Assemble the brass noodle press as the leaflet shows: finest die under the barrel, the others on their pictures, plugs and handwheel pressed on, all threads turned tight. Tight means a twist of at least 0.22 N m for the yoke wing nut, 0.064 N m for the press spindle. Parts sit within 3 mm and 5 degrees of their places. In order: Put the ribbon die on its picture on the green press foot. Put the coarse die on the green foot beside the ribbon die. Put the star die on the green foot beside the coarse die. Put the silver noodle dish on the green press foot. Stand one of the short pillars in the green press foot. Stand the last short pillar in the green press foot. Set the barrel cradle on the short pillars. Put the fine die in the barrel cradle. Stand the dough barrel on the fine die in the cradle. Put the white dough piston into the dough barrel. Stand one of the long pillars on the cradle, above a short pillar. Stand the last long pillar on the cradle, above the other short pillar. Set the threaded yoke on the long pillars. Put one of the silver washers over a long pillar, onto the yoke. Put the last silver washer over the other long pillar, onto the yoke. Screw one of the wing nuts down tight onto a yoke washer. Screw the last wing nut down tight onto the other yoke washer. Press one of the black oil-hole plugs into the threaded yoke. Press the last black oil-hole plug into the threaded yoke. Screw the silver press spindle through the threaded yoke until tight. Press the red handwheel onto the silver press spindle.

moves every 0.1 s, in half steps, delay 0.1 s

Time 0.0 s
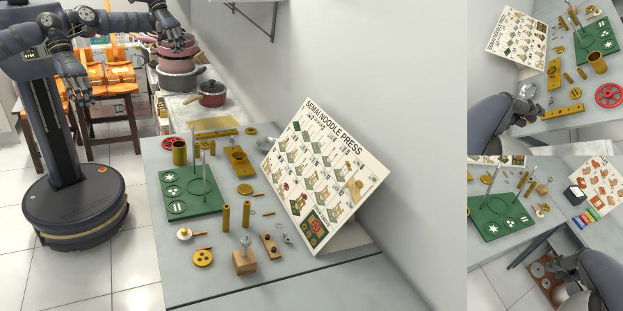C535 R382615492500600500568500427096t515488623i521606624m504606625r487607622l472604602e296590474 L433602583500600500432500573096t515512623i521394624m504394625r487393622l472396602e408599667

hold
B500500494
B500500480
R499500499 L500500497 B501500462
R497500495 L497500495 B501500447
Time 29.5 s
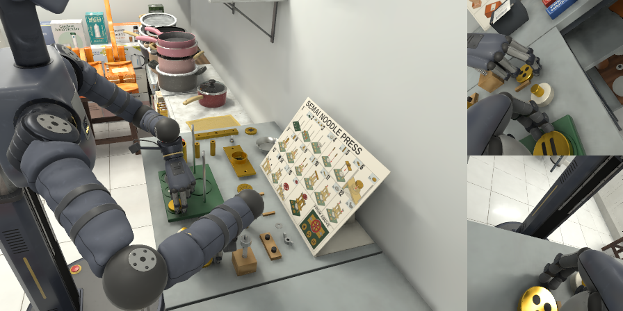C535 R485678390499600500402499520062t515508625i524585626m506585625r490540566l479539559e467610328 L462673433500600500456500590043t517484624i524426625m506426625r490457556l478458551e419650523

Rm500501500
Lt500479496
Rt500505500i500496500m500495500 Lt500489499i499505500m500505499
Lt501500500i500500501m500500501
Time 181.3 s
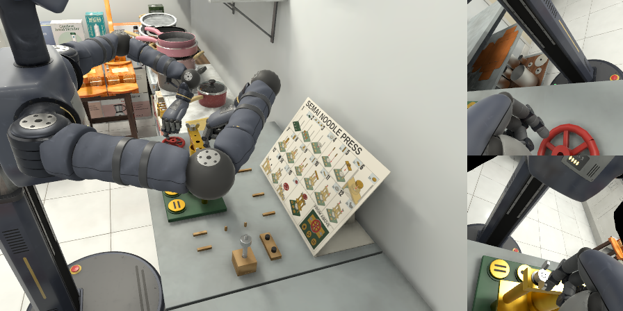C535 R494627441498600502401498514026t515519624i514577625m506544574r490540566l478539559e492594370 L443668526499600500553500585023t515479624i515427625m506457574r490459566l479461560e391597570

R476500467
R463502478i502495500
R459502498500502500500i501499500
R463502515i501503500
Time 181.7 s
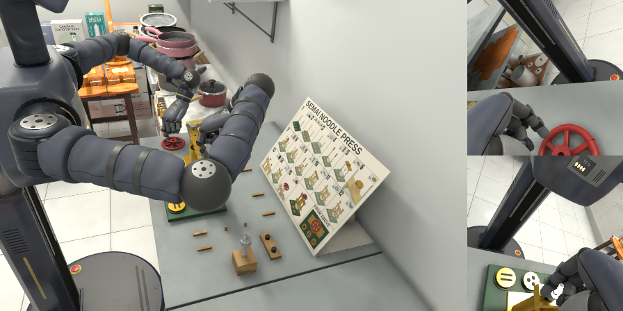C535 R488627435499600501401498515021t515519624i515568625m506543574r490540566l478539559e490594363 L444668526499600500553500585023t515479624i515427625m506457574r490459566l479461560e391597570

R473500530i500505501e505494518
R485500538500502500500i500507501
R505500537i499507501
R522500533500502500500i498506500
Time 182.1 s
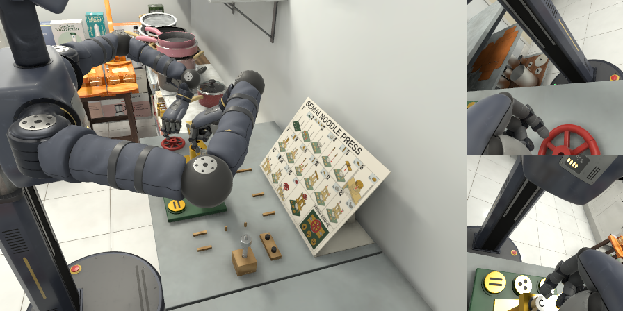C535 R484627441499600501401499517023t515519624i516572626m506544574r490540566l478539559e491594366 L443668526499600500553500585023t515479624i515427625m506457574r490459566l479461560e391597570

R532500521500502500500i498503500
R539500505
R535500488500504500500
R530500473i500496499
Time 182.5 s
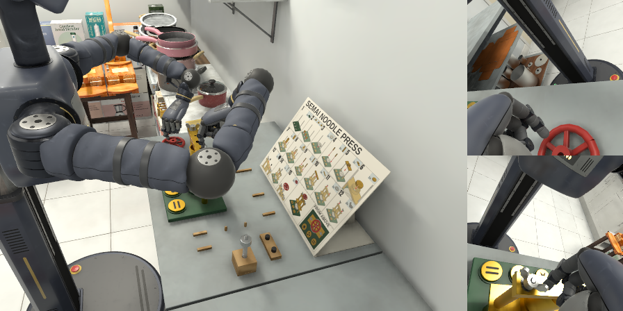C535 R491627444498600501402498518027t515519624i514579626m506544574r490540566l478539559e492594371 L443668526500600500553500585023t515479624i515427625m506457574r490459566l479461560e391597570

R516500464i500495499
R501500460499502499500i501494499
R482500463499502499500i502494500e491494459
R470502470i502495500
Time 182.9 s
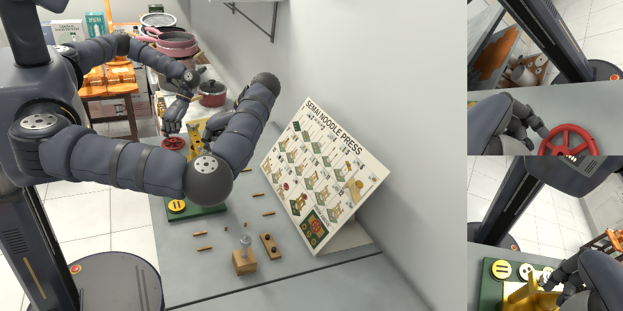C535 R493627438499600501402499520026t515519624i514577625m506543574r490540566l478539559e491594366 L443668526499600500553500585023t515479624i515427625m506457574r490459566l479461560e391597570

R462502485500500500500i502496500
R459502501500500500500
R466500520500502500500i500503501
R476500532i500505501
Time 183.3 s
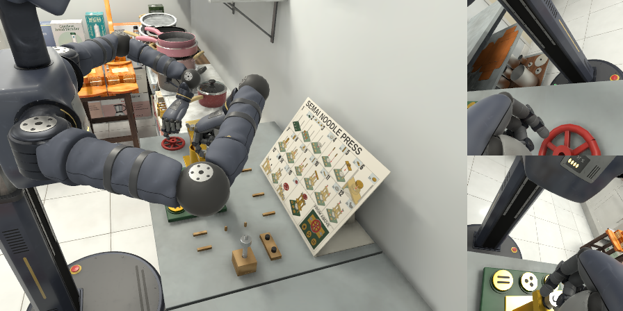C535 R486627436499600501402499521022t515519624i516569625m506543574r490540566l478539559e490594361 L444668526499600500553500585023t515479624i515427625m506457574r490459566l479461560e391597570

R494500540500502500500i499506501
R509500538
R526500528500502500500i498505500
R535500515
